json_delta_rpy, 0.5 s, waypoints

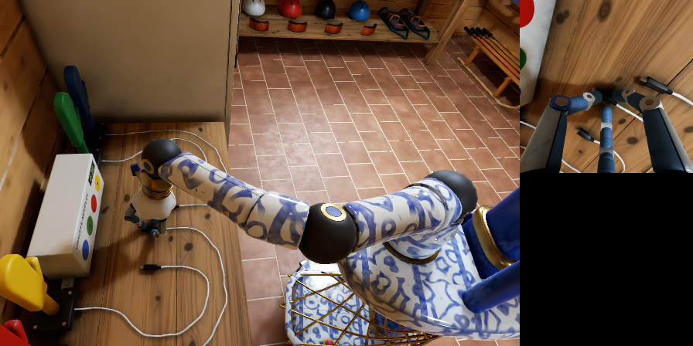R 693 49 883, 20 5 -98, -95 -23 -21, 20, tips 0 -16 145, 16 9 147, -17 9 147. Base. Camera 486 431 1608, -5 -63 -77, -99 -8 13

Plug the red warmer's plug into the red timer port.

{"arm": {"position": {"x": 4.9, "y": 0.6, "z": -5.1}, "rotation": {"roll": 2.0, "pitch": -6.9, "yaw": -0.1}, "grip": 0.11, "thumb": {"thumb_x": 0.0, "thumb_y": -3.7, "thumb_z": 1.8}, "index": {"index_x": -5.0, "index_y": -3.0, "index_z": 0.0}, "middle": {"middle_x": 5.0, "middle_y": -3.0, "middle_z": 0.0}}, "base": {"forward": -0.1, "left": 0.0, "turn_left": 0.0}}
